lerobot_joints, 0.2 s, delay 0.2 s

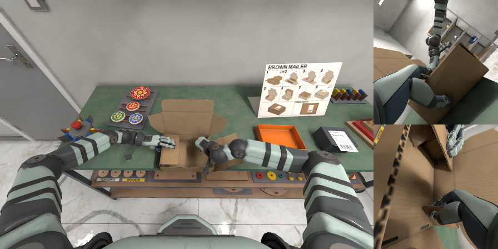R joints 63 41 90 114 31 53 -106, 479 -79 826, 33 -22 -92, 69 72 8, 0, tips 9 35 103, 17 44 105, 4 46 105, -10 48 102. L joints 63 46 87 75 20 -56 -136, 459 104 845, -5 -64 -76, 5 76 -65, 73, tips 14 -9 105, 20 -93 103, 5 -95 104, -9 -91 100. Torso joints 744. Base. Head 0 52. Camera 120 4 1471, 62 0 -79, 0 -100 0
{"right_j1.pos": 63.2, "right_j2.pos": 40.8, "right_j3.pos": 89.6, "right_j4.pos": 114.2, "right_j5.pos": 30.6, "right_j6.pos": 53.4, "right_j7.pos": -106.3, "right_grip.pos": 0, "right_thumb_x.pos": 9.2, "right_thumb_y.pos": 35.4, "right_thumb_z.pos": 103.2, "right_index_x.pos": 17.0, "right_index_y.pos": 43.5, "right_index_z.pos": 104.6, "right_middle_x.pos": 4.0, "right_middle_y.pos": 45.5, "right_middle_z.pos": 104.8, "right_ring_x.pos": -10.5, "right_ring_y.pos": 47.7, "right_ring_z.pos": 102.1, "left_j1.pos": 62.9, "left_j2.pos": 45.8, "left_j3.pos": 86.6, "left_j4.pos": 75.3, "left_j5.pos": 19.6, "left_j6.pos": -56.0, "left_j7.pos": -136.0, "left_grip.pos": 90, "left_thumb_x.pos": 13.9, "left_thumb_y.pos": -8.8, "left_thumb_z.pos": 104.7, "left_index_x.pos": 20.2, "left_index_y.pos": -93.4, "left_index_z.pos": 102.5, "left_middle_x.pos": 5.4, "left_middle_y.pos": -94.8, "left_middle_z.pos": 103.6, "left_ring_x.pos": -8.7, "left_ring_y.pos": -91.5, "left_ring_z.pos": 100.3, "t1.pos": 744.3, "forward.pos": 0.0, "left.pos": 0.0, "turn_left.pos": 0.0, "pan.pos": 0.1, "tilt.pos": 52.1}

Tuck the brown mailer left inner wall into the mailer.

{"right_j1.pos": 62.5, "right_j2.pos": 40.6, "right_j3.pos": 88.3, "right_j4.pos": 111.9, "right_j5.pos": 28.9, "right_j6.pos": 51.6, "right_j7.pos": -108.1, "right_grip.pos": 0, "right_thumb_x.pos": 17.7, "right_thumb_y.pos": 67.1, "right_thumb_z.pos": 84.0, "right_index_x.pos": 16.2, "right_index_y.pos": 25.1, "right_index_z.pos": 94.7, "right_middle_x.pos": 4.2, "right_middle_y.pos": 35.9, "right_middle_z.pos": 100.3, "right_ring_x.pos": -10.0, "right_ring_y.pos": 43.7, "right_ring_z.pos": 100.7, "left_j1.pos": 70.8, "left_j2.pos": 42.2, "left_j3.pos": 81.6, "left_j4.pos": 76.6, "left_j5.pos": 30.7, "left_j6.pos": -43.9, "left_j7.pos": -137.5, "left_grip.pos": 70, "left_thumb_x.pos": 12.4, "left_thumb_y.pos": -13.8, "left_thumb_z.pos": 104.5, "left_index_x.pos": 17.9, "left_index_y.pos": -85.2, "left_index_z.pos": 105.8, "left_middle_x.pos": 3.8, "left_middle_y.pos": -87.0, "left_middle_z.pos": 106.0, "left_ring_x.pos": -10.0, "left_ring_y.pos": -86.4, "left_ring_z.pos": 102.4, "t1.pos": 742.8, "forward.pos": 0.0, "left.pos": 0.0, "turn_left.pos": 0.0, "pan.pos": 0.1, "tilt.pos": 52.0}
